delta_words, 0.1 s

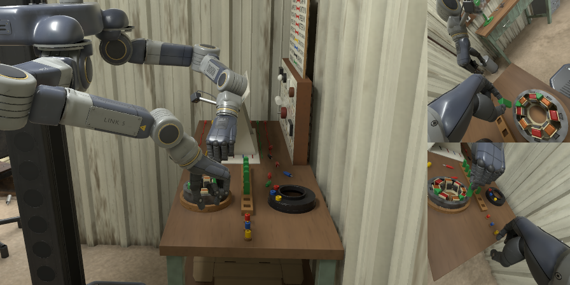R -16 465 904, 0 100 0, 85 0 53, 13, tips 15 27 124, 15 67 126, 6 43 74, -10 40 66, -21 39 60. L 3 451 1092, 1 100 0, 30 0 96, 3, tips 15 -34 124, 16 -59 125, 6 -44 64, -10 -41 57, -22 -41 52. Base. Camera 583, 0 33 94, 100 1 0

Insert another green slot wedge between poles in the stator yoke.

R right 0 tipaway 0 close 1t500500500i500500500m500499499r500500500l500500500 L left 45 down 5 away 9 cw 8 tipleft 1 close 3t501492498i501507498m500499498r500499499l500500500 B500500500
